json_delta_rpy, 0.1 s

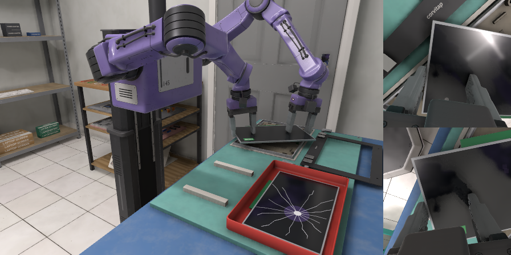R 356 88 55, 9 8 -99, 75 65 12, 61. L 512 220 55, -10 -9 -99, -75 -65 13, 61. Base. Camera 738 -745 400, -55 76 -35, 81 59 -1

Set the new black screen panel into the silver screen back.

{"right": {"position": {"x": 5.3, "y": -0.8, "z": -0.1}, "rotation": {"roll": 0.1, "pitch": 0.1, "yaw": 3.9}, "grip": 0.64}, "left": {"position": {"x": -4.4, "y": 8.3, "z": -0.2}, "rotation": {"roll": -0.2, "pitch": 0.1, "yaw": 3.9}, "grip": 0.64}}
